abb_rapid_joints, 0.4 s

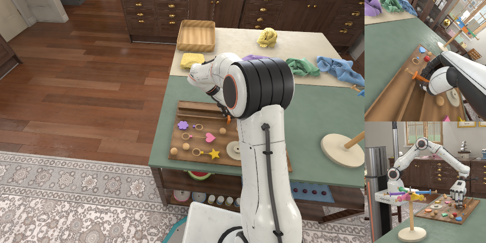R joints -25 39 91 -69 86 104, 642 94 821, 1 -11 -99, 13 -98 11, 6, tips 21 54 176, 33 81 178, 9 82 178, -14 58 84, -30 57 76. Torso joints 449. Base. Camera 15 176 1513, 60 15 -79, 25 -97 0
MoveAbsJ [-25.0,38.8,90.5,-68.6,86.3,104.0], vmax, fine, tool0;
g_MoveTo 5.9;
Set_thumb [21.3,54.0,175.8];
Set_index [33.2,80.7,177.7];
Set_middle [9.1,81.7,177.7];
Set_ring [-13.6,57.5,84.4];
Set_little [-30.1,57.4,76.4];
Set_torso [448.8];
Set_base [0.0,0.0,0.0];

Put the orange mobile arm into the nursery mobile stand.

MoveAbsJ [-24.7,35.3,90.2,-69.0,89.4,99.8], vmax, fine, tool0;
g_MoveTo 0.0;
Set_thumb [24.3,78.1,166.8];
Set_index [30.9,68.7,173.6];
Set_middle [7.6,69.5,172.6];
Set_ring [-14.5,59.5,79.4];
Set_little [-30.2,58.7,72.3];
Set_base [-0.1,0.2,0.0];
